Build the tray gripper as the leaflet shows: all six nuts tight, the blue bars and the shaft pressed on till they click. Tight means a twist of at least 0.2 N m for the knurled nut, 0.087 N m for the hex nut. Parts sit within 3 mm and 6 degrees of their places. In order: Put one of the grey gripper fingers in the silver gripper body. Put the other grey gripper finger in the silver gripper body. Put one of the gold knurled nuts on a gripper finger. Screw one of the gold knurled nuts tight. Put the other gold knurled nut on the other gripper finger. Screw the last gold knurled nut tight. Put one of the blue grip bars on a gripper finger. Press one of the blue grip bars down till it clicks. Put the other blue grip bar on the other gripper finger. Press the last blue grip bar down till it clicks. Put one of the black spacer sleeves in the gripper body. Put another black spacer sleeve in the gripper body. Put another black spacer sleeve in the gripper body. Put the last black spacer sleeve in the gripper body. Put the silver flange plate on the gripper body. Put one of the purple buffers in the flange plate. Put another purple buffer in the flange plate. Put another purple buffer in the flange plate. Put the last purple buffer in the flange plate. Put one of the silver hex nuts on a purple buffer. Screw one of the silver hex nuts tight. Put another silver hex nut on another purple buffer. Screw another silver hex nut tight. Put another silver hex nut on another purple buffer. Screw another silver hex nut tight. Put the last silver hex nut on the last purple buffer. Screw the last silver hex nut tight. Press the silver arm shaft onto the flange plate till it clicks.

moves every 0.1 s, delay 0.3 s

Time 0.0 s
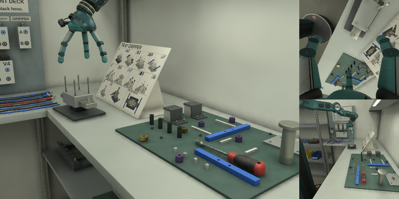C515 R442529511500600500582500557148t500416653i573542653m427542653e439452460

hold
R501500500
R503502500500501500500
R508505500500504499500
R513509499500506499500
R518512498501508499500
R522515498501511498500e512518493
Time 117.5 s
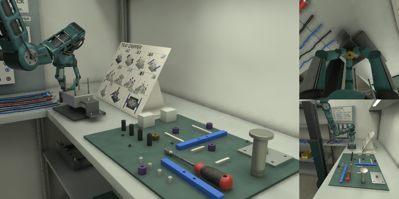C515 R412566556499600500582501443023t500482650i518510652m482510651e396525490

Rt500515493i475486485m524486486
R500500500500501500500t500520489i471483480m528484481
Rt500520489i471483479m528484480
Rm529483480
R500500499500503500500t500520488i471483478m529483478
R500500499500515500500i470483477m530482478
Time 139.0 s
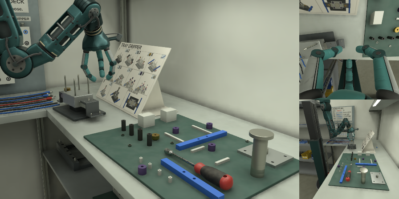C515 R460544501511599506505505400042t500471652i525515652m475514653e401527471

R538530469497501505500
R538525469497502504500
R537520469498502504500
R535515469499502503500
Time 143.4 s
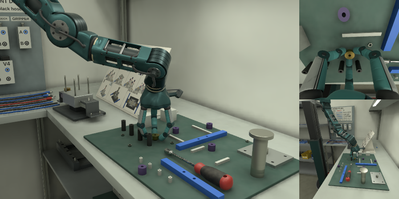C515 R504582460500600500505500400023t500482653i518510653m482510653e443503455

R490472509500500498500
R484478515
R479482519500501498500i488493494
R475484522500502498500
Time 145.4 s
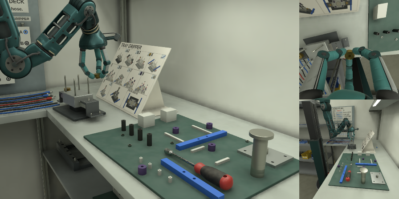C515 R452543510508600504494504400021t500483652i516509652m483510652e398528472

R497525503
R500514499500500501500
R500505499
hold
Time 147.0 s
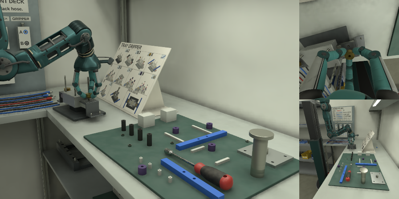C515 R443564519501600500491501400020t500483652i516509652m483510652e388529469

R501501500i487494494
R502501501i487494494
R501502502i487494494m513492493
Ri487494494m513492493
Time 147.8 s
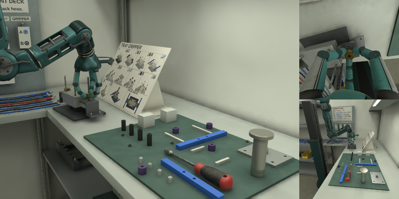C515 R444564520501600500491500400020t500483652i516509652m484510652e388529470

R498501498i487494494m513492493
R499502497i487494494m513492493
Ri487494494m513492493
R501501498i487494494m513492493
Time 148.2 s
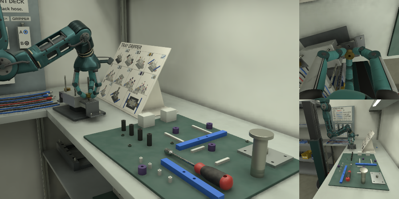C515 R443564519501600500491501400020t500483652i516510652m484509652e388529469

R502499499i487494493m513492493
R503499500i487494493m513492493
R503500501i487495494m513492493
R503499501i487495494m513491493
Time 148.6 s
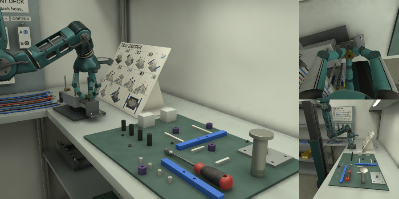C515 R443565519500600500491500400021t500483652i516509652m483510652e387529469

R503499502i487495494m513491493
R502499502i487495494m513491493
Ri487495494m513491493
R500500501i487495494m513491493
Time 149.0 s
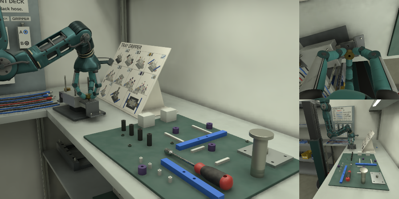C515 R443565519500600500491500400021t500483652i516509652m483510652e388529469

Ri487495494m513491493
Ri487495494m514491493
Ri487495494m514491493
R501499500i487495494m513491493
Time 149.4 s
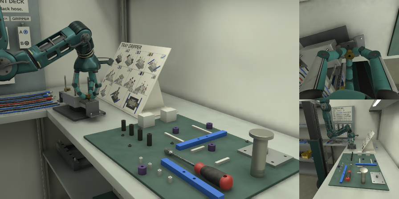C515 R443565519500600500491500400020t500483652i516509652m483510652e388529469

Ri487495494m514491493
R501502501t499509496i487495494m514491492
R501504501500501500500i487495494m514491492
R501504500500508500500i487495494m513491493
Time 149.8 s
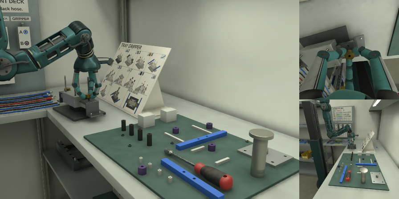C515 R443565519500600500491500400021t500483652i516509652m483510652e388529469

R501502500500515500500i487495494m513491493
R501500501500519500500i487496494m514491493
R501500501501518500500i487496495m514491493
R501500501501512500500t499508497i487496495m514491493
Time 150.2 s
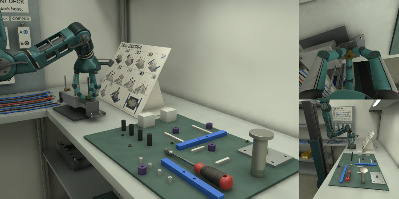C515 R443566519500600500484500401020t500483652i516509652m483510652e387529469

Ri487496494m514491492
Rt499508497i487496494m514491493
Rt499508496i487496494m514491492
Rt499506497i490497496m511493495
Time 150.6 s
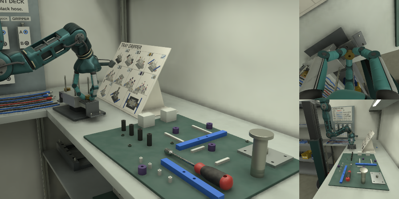C515 R443566519500600501464501407020t500483652i516509652m483510652e385529468

Rt500502499i497499498m504497498
Rt500499500i501500500m499500500
Rt500499500i501501500
Rt500498500i501501500m499501500
Rt500497500i502501500m499501500
Rt500493500i505503500m496503499
Rt500488500i510506500m489506499
Rt500484501i514508501m485508500
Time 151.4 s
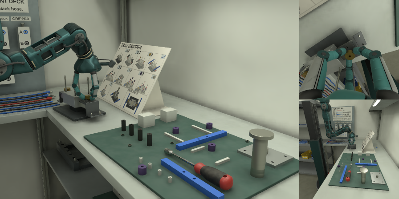C515 R443566519500600501464501407024t500482652i518510652m480511652e385529468

Rt500487501m489506501
Rt500492500i507504500
Rm499501500
hold
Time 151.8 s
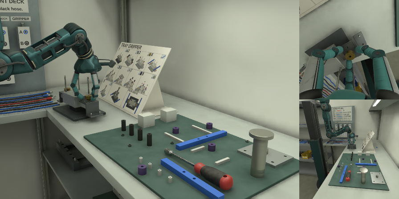C515 R443566519500600501464501407045t500470652i526515652m472516652e385529468

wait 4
R500499500
hold
R501499500
R502500500
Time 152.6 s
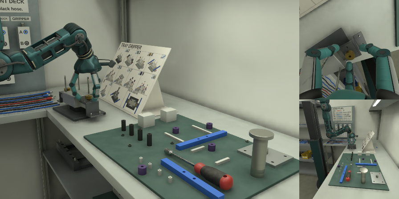C515 R443566519500600501464501407060t500462652i533519652m467519652e385529468

R503499500
R504499500
R504498500
R503499500
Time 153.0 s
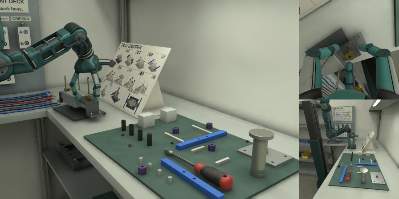C515 R444565519500600501464501407060t500462652i533519652m467519652e385529468

R502499500
hold
hold
hold
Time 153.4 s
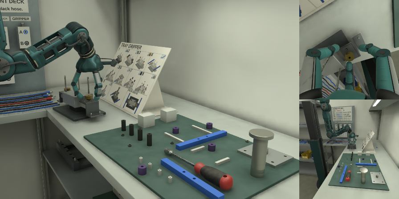C515 R445565519500600501464501407060t500462652i533519652m467519652e386529469

R506500501
R512500503
R511499506
R506499509
R505500510
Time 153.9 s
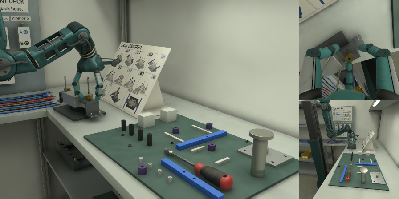C515 R447565519500600501464501407060t500462652i533519652m467519652e387529469

R506500509m506497499
R508500507m507496499
R509500506m508495499
R512499504m509495499
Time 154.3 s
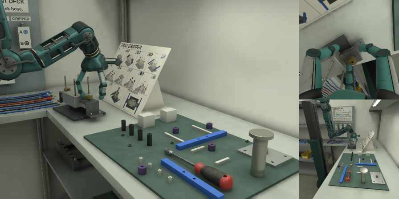C515 R449565522500600501464501407064t500462652i533519652m462522653e391529471

R514500501m509495499
R515500497m509495498
R514500494
R511500492m501499500
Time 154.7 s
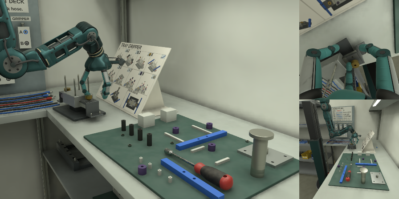C515 R453565525500600501464501407061t500462652i533519652m465520653e394528473

R507500491m496502501
R502500489m495503501
R498500488
R494500489
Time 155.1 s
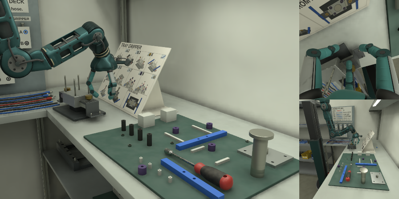C515 R458565522500600501464501407056t500462652i533519652m472516651e397528475

R490500491499500500500
R487501493m497502501
R487501496
R487502499m494504501
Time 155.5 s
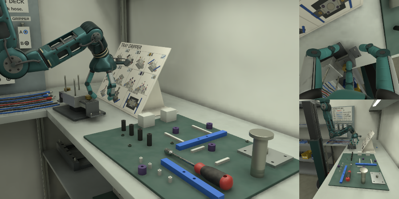C515 R457565518500600501464501407058t500462652i533519652m470517652e395528473

R487501502m491505502
R488501506m489507502
R489501509m487508503
R490501512m485508503
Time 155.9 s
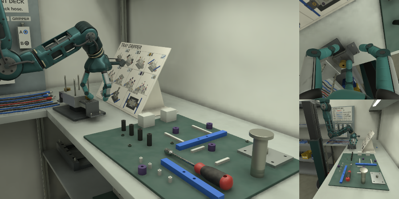C515 R453565516501600500464500407054t500462652i533519652m474515650e391529471

R490501516m484509503
R492501521m484509503
R498501519
R503500512m503498499
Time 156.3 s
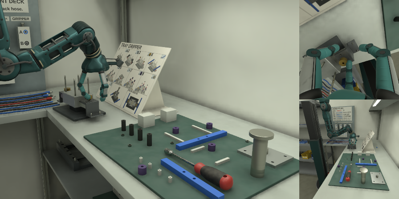C515 R450565516500600499465499406059t500462652i533519652m468519652e390529470

R506500506m508496499
R507500503m508495499
R508499503
R511499503m507496499
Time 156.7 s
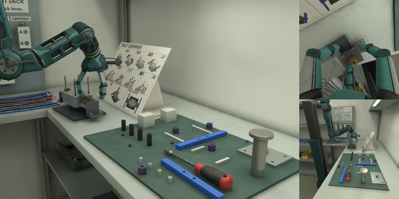C515 R450565523500600500464500407066t500462652i533519652m459523653e391529472

R514500502m509495498
R516500499m510494498
R516500494m510494498
R512500490m507496499
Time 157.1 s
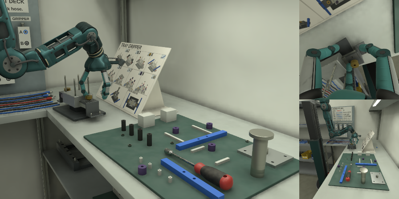C515 R452565525500600500464500407065t500462652i533519652m460523653e393528473

R507500489m502499500
R502500489m497502501
R498500489
R494500490
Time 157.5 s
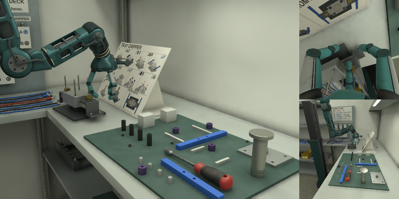C515 R458565522500600500464500407057t500462652i533519652m471517651e397528475

R491500491m497502500
R487501492
R486501494m494504501
R486501498m492505502
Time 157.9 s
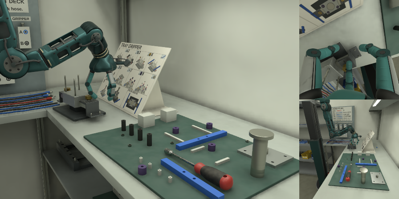C515 R457565518501600500464501407057t500462652i533519652m471517652e395528473

R487501502m490506502
R488502506m489506503
R489502509m489507502
R491501513m488507502
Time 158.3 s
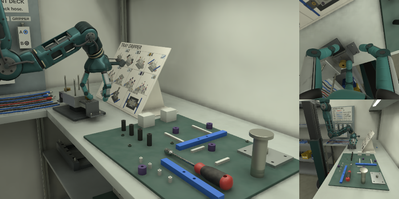C515 R453565515501600500464500407056t500462652i533519652m472516651e391529471

R493500514m493504501
R491500508m499501500
R488500501m504498500
R490500497m506496499
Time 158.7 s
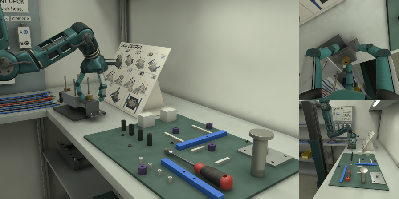C515 R449565518500600500464500407065t500462652i533519652m460523653e389529470

Rm506496499
hold
hold
hold
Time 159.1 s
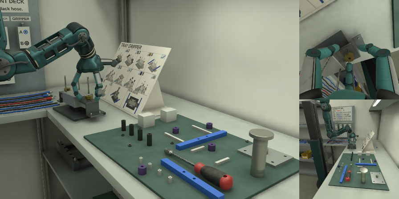C515 R445565519500600500464500407062t500462652i533519652m464521653e386529469

hold
R506499501
R512499503
R511500506
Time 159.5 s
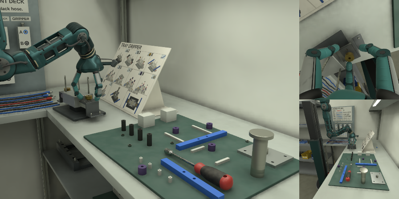C515 R445565519500600500464500407060t500462652i533519652m466519652e386529469

R507500509
R505500511m504498500
R506500510m506497499
R507500507m507496499
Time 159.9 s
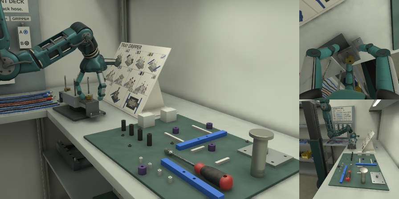C515 R448565520500600500464500407063t500462652i533519652m463521653e389529470

R509499505m508495499
R512500503m509495499
R514500501m509495498
R515500498m509495498
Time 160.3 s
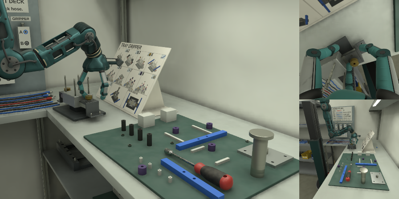C515 R451565524500600500464500407063t500462652i533519652m462522653e392529472

R514500495
R511500492m501500500
R507500490m496502501
R502500489m495503501
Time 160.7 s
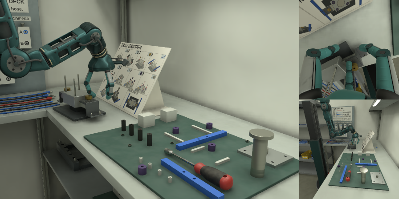C515 R456565524500600500464500407057t500462652i533519652m471517651e396528474

R498500489
R494500489
R490500490
R487501493m496502501
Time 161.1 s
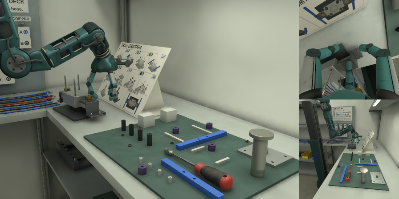C515 R458565520500600500464500407058t500462652i533519652m469518652e397528474

R486501496m495503501
R486502499m493504502
R487502502m490506502
R487502506m487507503
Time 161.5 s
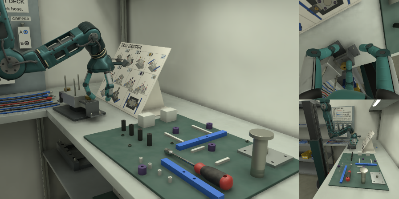C515 R455565517501600500464501407055t500462652i533519652m473516651e393528472

R487501509m485509503
R488501512m483510504
R489501516m481511504
R490501521m479512504
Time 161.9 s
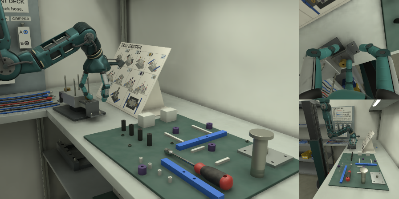C515 R452565516501600500464500407053t500462652i533519652m475514650e390529470

R493501523m480512503
R500501517
R505500509m507496499
R508500503m511493498
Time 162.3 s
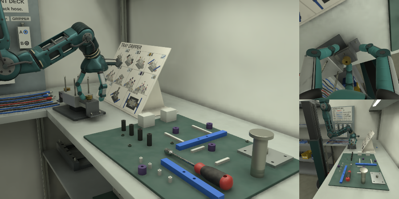C515 R449565520500600500465500406067t500462652i533519652m458524654e390529470

R510499501m512493498
R511500502
R514499502m510494498
R516499499m513492498
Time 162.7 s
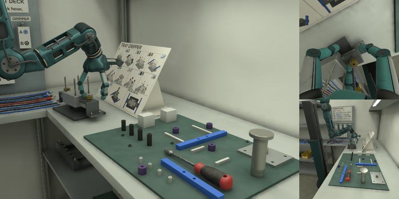C515 R451566524500600500464500407066t500462652i533519652m459524654e392529473

R518500494m515491498
R515500489
R509500486
R502500488m499501500
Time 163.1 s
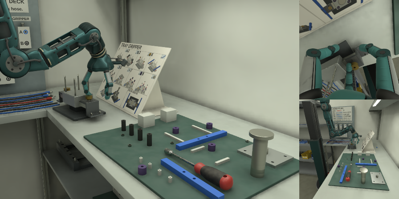C515 R455565525500600500463500407063t500462652i533519652m463521653e395528474

R497500490m496502501
R493500491m495503501
R491500491
R488501492
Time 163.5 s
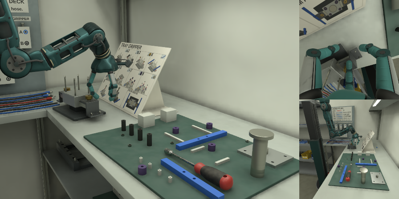C515 R458566520500600500464500407057t500462652i533519652m471517652e397528474

R486501495m495503501
R486501498m494503501
R487501502m493504501
R489501505m493504501
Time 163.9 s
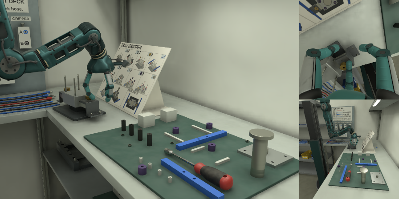C515 R455565517500600500464501407057t500462652i533519652m471517652e393528472

R491501508m493504501
R494500511
R496500512
R498500512
